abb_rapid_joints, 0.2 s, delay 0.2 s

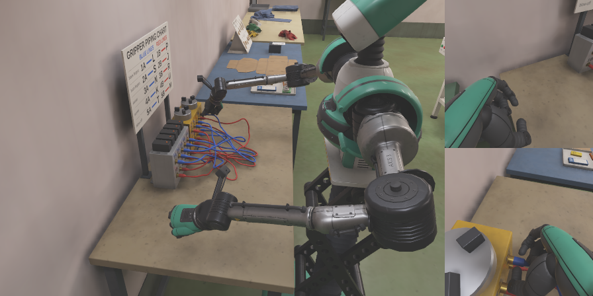R joints 46 52 -51 74 31 -72 129, 586 -461 104, 49 15 -86, -10 -97 -23, 11, tips 17 28 106, 18 64 108, 7 43 72, -10 40 64, -21 39 57. L joints 77 92 -98 110 108 -27 10, 436 325 180, -1 -50 -87, -100 3 -1, 13, tips 18 -28 106, 17 -67 108, 6 -43 74, -10 -40 66, -22 -39 60. Torso joints 390. Base. Camera 240 951 818, 15 -84 -53, -98 -18 0
T_ROB_R: MoveAbsJ [45.7,52.1,-50.9,73.7,31.4,-72.4,129.3], vmax, fine, tool0;
T_ROB_R: g_MoveTo 11.1;
T_ROB_R: Set_thumb [16.9,27.8,106.2];
T_ROB_R: Set_index [17.8,64.4,108.1];
T_ROB_R: Set_middle [6.6,43.4,72.3];
T_ROB_R: Set_ring [-9.9,40.4,63.6];
T_ROB_R: Set_little [-21.5,39.0,57.3];
T_ROB_L: MoveAbsJ [77.5,91.5,-97.8,110.0,107.8,-26.7,10.4], vmax, fine, tool0;
T_ROB_L: g_MoveTo 12.6;
T_ROB_L: Set_thumb [17.7,-27.5,106.4];
T_ROB_L: Set_index [17.2,-67.2,107.7];
T_ROB_L: Set_middle [6.1,-43.2,74.3];
T_ROB_L: Set_ring [-9.9,-40.4,65.9];
T_ROB_L: Set_little [-21.5,-39.4,59.7];
Set_torso [390.1];
Set_base [0.0,0.0,0.0];

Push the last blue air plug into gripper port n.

T_ROB_R: MoveAbsJ [44.2,57.6,-51.8,80.2,34.0,-70.3,128.9], vmax, fine, tool0;
T_ROB_R: g_MoveTo 9.7;
T_ROB_R: Set_thumb [17.8,29.5,106.2];
T_ROB_R: Set_index [17.1,65.2,107.7];
T_ROB_R: Set_middle [6.6,43.1,73.5];
T_ROB_R: Set_ring [-9.9,40.4,65.6];
T_ROB_R: Set_little [-21.4,39.0,59.3];
T_ROB_L: MoveAbsJ [77.5,91.6,-97.8,110.2,107.7,-26.7,10.5], vmax, fine, tool0;
T_ROB_L: g_MoveTo 12.9;
T_ROB_L: Set_thumb [17.7,-27.6,106.4];
T_ROB_L: Set_index [16.8,-67.4,107.9];
T_ROB_L: Set_middle [6.0,-43.2,74.7];
T_ROB_L: Set_ring [-9.9,-40.3,65.7];
T_ROB_L: Set_little [-21.3,-39.5,59.7];
Set_base [0.1,0.0,0.0];
